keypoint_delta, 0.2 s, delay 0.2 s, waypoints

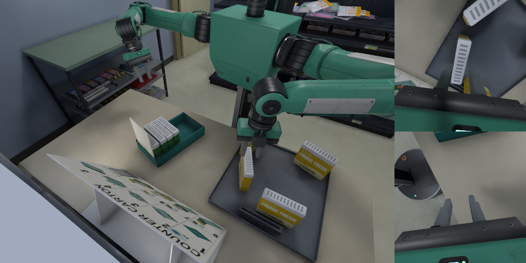R -242 457 799, 23 94 -26, -73 -1 -68, 34. L 163 472 372, -1 100 0, 99 1 -12, 33. Base. Camera 617, 0 71 70, 100 1 0

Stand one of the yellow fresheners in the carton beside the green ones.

R499501500 L500510498500500500500500500 B500500500
